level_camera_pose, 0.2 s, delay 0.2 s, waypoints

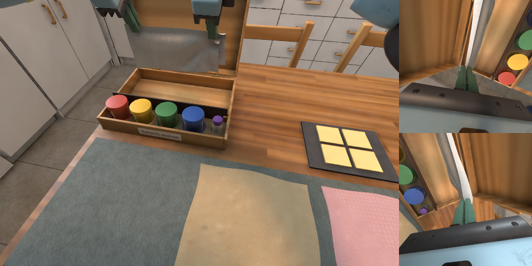R 30 178 456, 9 90 42, 19 -43 88, 2. L -158 179 497, 10 91 41, -19 42 -89, 2. Base. Head 0 50. Camera 407, 0 77 64, 100 0 0
R508545364509590542519457588002 L460545374510591541481542411002 B500500500 E500500

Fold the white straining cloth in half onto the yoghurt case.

R508546366509591541519458589000 L461547376509591541481542411003
